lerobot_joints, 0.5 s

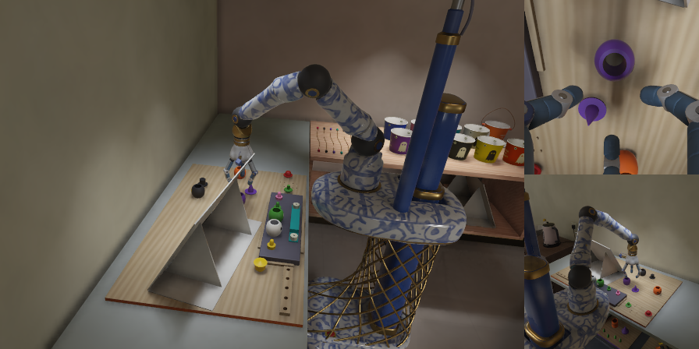R joints -40 45 -54 108 45 52 -9, 503 -3 107, -1 -1 -100, 89 -46 -1, 64, tips 0 -40 146, 34 20 146, -34 20 146. Torso joints 556. Base. Camera 309 1219 787, 8 -88 -47, -99 -12 6
{"j1.pos": -39.9, "j2.pos": 45.3, "j3.pos": -53.6, "j4.pos": 107.6, "j5.pos": 45.2, "j6.pos": 52.2, "j7.pos": -8.7, "grip.pos": 45, "thumb_x.pos": 0.0, "thumb_y.pos": -40.2, "thumb_z.pos": 146.3, "index_x.pos": 34.4, "index_y.pos": 20.3, "index_z.pos": 146.1, "middle_x.pos": -34.3, "middle_y.pos": 20.0, "middle_z.pos": 146.4, "t1.pos": 555.9, "forward.pos": 0.0, "left.pos": 0.0, "turn_left.pos": 0.0}

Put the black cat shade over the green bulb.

{"j1.pos": -36.0, "j2.pos": 57.6, "j3.pos": -57.8, "j4.pos": 90.1, "j5.pos": 52.2, "j6.pos": 63.6, "j7.pos": 28.7, "grip.pos": 45, "thumb_x.pos": 0.0, "thumb_y.pos": -40.1, "thumb_z.pos": 146.3, "index_x.pos": 34.6, "index_y.pos": 20.5, "index_z.pos": 146.1, "middle_x.pos": -34.6, "middle_y.pos": 20.1, "middle_z.pos": 146.4, "t1.pos": 556.1, "forward.pos": 0.1, "left.pos": 0.0, "turn_left.pos": 0.0}
